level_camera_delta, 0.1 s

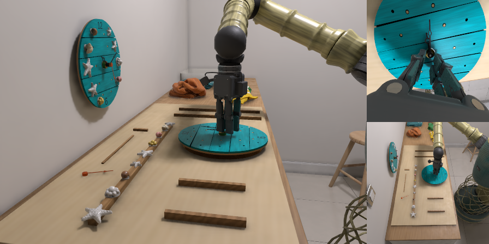R 127 245 802, 1 100 0, 63 -1 77, 21. Base. Camera 317, 0 28 96, 100 1 0

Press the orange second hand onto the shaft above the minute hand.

R499489500
